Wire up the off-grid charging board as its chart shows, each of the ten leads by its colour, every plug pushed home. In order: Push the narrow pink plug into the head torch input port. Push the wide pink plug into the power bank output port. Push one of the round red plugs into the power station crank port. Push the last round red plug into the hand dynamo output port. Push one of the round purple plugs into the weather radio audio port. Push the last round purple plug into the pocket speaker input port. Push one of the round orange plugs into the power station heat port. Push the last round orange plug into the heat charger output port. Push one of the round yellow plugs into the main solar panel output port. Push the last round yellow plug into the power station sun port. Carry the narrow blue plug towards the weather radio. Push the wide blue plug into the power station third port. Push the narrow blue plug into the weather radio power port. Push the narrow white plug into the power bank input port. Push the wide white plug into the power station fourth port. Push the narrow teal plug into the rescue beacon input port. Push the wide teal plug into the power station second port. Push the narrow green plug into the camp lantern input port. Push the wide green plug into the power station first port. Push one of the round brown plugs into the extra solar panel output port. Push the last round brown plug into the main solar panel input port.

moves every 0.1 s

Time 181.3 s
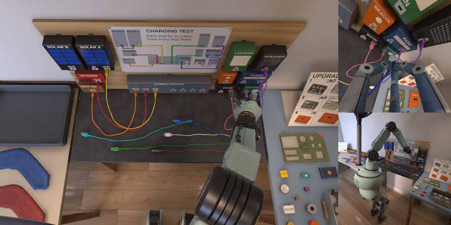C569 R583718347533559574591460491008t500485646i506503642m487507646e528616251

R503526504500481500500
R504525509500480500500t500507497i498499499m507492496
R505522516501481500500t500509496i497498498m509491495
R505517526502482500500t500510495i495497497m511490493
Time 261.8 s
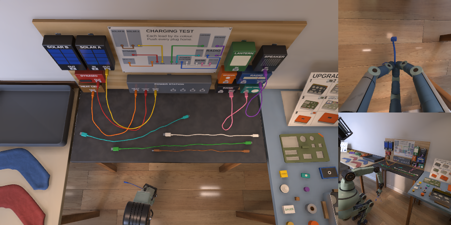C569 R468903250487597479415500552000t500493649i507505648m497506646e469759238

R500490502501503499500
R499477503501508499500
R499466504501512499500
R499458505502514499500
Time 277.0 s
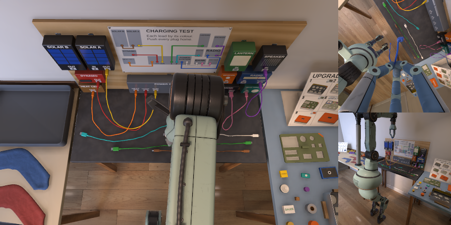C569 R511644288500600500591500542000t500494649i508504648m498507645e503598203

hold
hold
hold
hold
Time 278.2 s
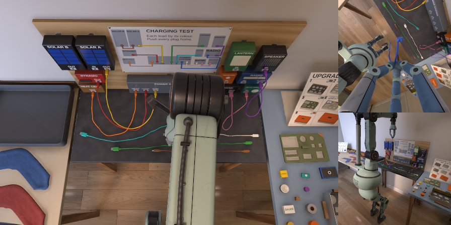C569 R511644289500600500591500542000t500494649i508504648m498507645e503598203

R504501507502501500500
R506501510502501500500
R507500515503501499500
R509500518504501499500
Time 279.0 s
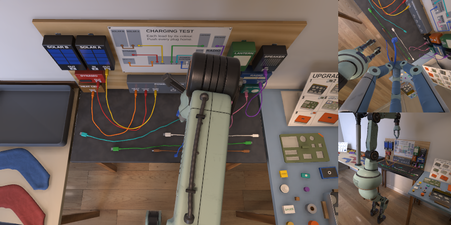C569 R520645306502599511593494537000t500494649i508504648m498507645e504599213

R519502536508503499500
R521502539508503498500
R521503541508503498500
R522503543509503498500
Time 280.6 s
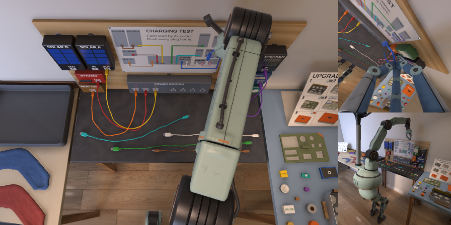C569 R546649355512590542595478521000t500494649i508504648m498507645e514612248

R501513501501500500500
R500516500
R500518500
R500518500
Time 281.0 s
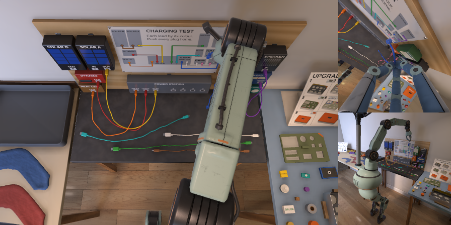C569 R546656355512590542595478520000t500494649i508504648m498507645e514611246

R500516500
R500513500
R500511500
R500509500
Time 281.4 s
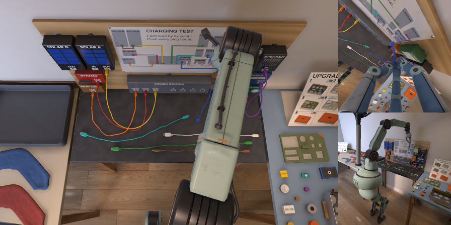C569 R546662356512590542595478520000t500494649i508504648m498507645e514611246

R500508500
R500507500
hold
hold
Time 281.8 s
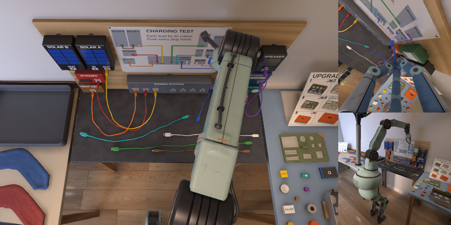C569 R546664356512590542595478520000t500494649i508504648m498507645e514611246

hold
hold
hold
R499500499
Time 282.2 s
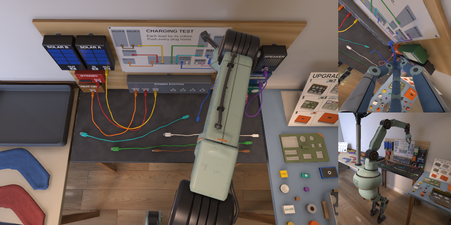C569 R546664356512590542595478520000t500494649i508504648m498507645e514611246

hold
hold
hold
hold
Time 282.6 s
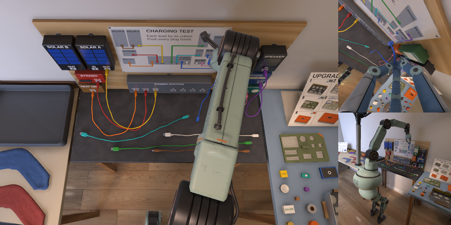C569 R546664355512590542595478520000t500494649i508504648m498507645e514611245

R501493500
R502488499
R502489499
R501494498500501500500
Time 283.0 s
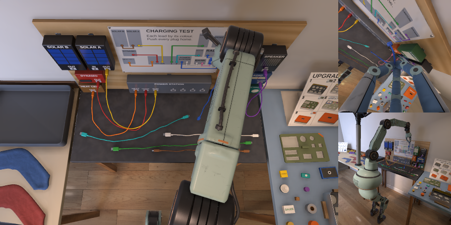C569 R547660355512590543595478520000t500494649i508504648m498507645e514611245

R500498495
R499501490500502500500
R498504481499502501500
R496509472498502501500
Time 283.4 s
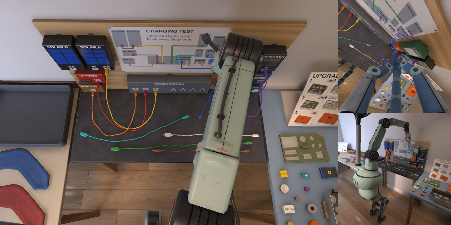C569 R546662349512590541596479518000t500494649i508504648m498507645e513608241

R494516467497502502500
R491522466496503502500
R488529468494503503500
R486533474493503504500
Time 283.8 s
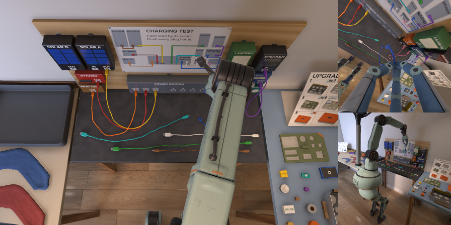C569 R542672334510593535597483515000t500493649i508504648m498507645e509603231

R485536478493504504500
R483537480493504504500
R480538485493504504500
R479539492493504504500
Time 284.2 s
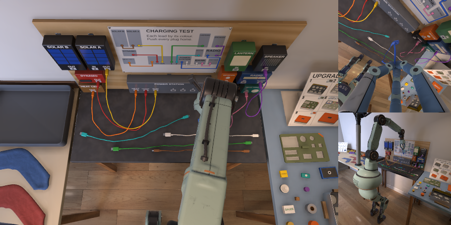C569 R533689327507596525599490510000t500494649i508504648m498507645e508603230

R477540498494504504500
R476540502494505503500
R476539504494505503500
R476539506495504503500
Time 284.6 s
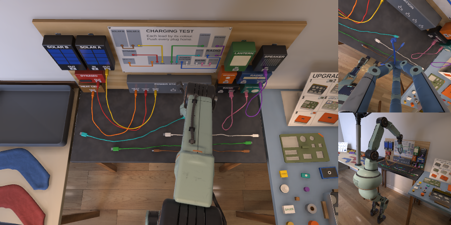C569 R523707327504599516600496504000t500494649i508504648m498507645e508606238

R478539508496504503500
R481539510495504503500
R484539513496503502500
R486539515497502501500
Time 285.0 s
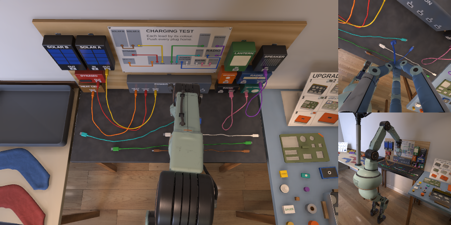C569 R515724332501600509600499499000t500493649i508504648m498507645e507614251

R487538516496503501500
R489538518497503501500
R489539518497502501500
R489538517497502501500
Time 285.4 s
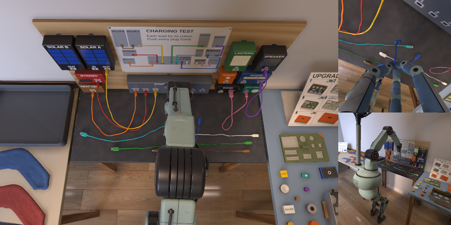C569 R510741340500600503600500495000t500493649i508504648m498507645e506625266

R490537514497503500500
R493535509498503500500
R497532502
R501527496500501500500
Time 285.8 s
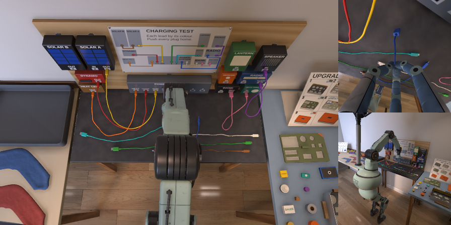C569 R507756342500600500600500492000t500493649i508504648m498507645e505637275

R503524491500501500500
R504522489
R504518489
R504515490
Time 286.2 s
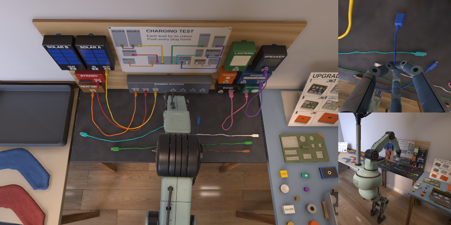C569 R509765338500600500600500491000t500493649i508504648m498507645e506640277

R504513491
R503511492
R502507494
R501503497
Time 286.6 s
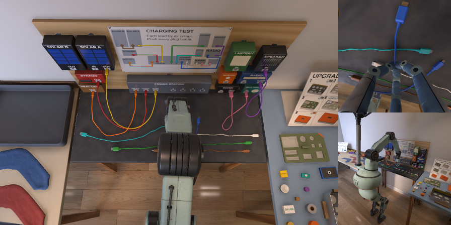C569 R510769335500600500600500491000t500493649i508504648m498507645e507640278

R501501499
hold
R500501500
hold
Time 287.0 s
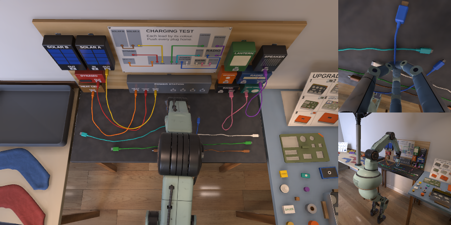C569 R510769335500600500600500491000t500493649i508504648m498507645e507641278

R500500500
hold
hold
hold
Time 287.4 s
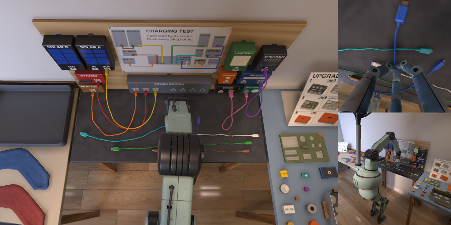C569 R510769335500600500600500491000t500493649i508504648m498507645e507641278

hold
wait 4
R500503500t500520488m514488489
R500506500t500514491i483490488m510491493
R500506500t500496496i500500495m494500499
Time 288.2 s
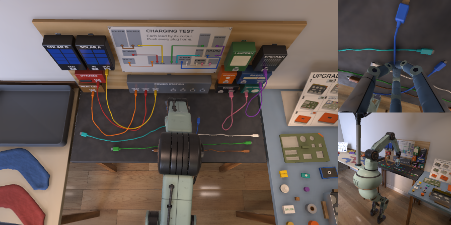C569 R510771335500600500600500491000t500493648i508504648m498506645e507641278

R500503500t500486498i510506498m485505502
Rt500485499i512508499m482506503
R500499500t500488500m482505503
R500492500t500495500i505503501m492502501
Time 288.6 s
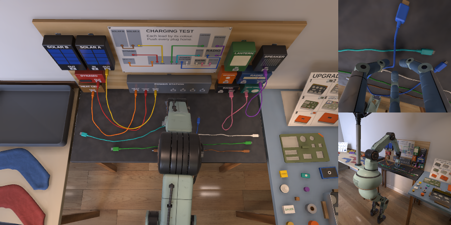C569 R510771335500600500600500491026t500478646i518510646m482511646e507642279

R500484500t500499500m498500500
R500474500t500501500
R500470501501500500500t500499500i501501500m500501500
R502481507506497499500t500499500m500501500
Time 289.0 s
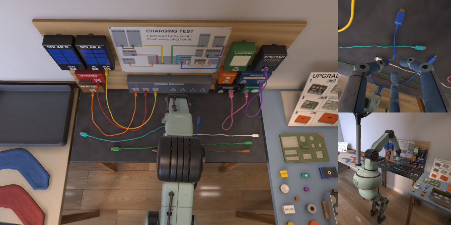C569 R510760335500600502600500491030t500477646i520511646m480511646e507635274

R505495513511493498500
R506502515514491497500
R505502515515490497500
R503502514514490497500
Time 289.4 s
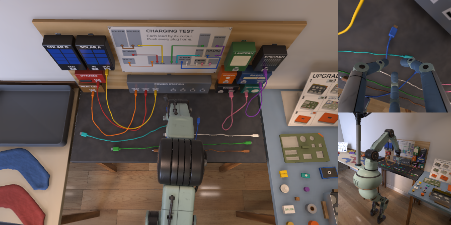C569 R513760342503597522600496505031t500476646i521512646m480512647e507633272

R502502513514491496500
R501501511514491496500
R500500510514491497500
R499500509513490497500
